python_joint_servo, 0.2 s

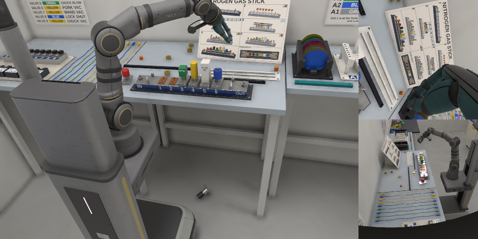R joints 19 2 -31 87 19 48 -70, 398 -347 1082, 2 -51 -86, 100 4 0, 0, tips 12 35 105, 18 42 106, 3 42 105. Torso joints 428. Base. Camera -613 -476 1509, 74 27 -62, 27 -96 -9
arm.servo_j([0.335, 0.035, -0.543, 1.516, 0.338, 0.836, -1.217])
arm.gripper.move(0.000)
arm.move_thumb(0.012, 0.035, 0.105)
arm.move_index(0.018, 0.042, 0.106)
arm.move_middle(0.003, 0.042, 0.105)
torso.move(0.428)
base.move(0.000, 0.000, 0.000)

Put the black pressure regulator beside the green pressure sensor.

arm.servo_j([0.348, 0.041, -0.556, 1.525, 0.309, 0.845, -1.239])
arm.gripper.move(0.001)
arm.move_thumb(0.012, 0.030, 0.105)
arm.move_index(0.019, 0.049, 0.107)
arm.move_middle(0.003, 0.049, 0.106)
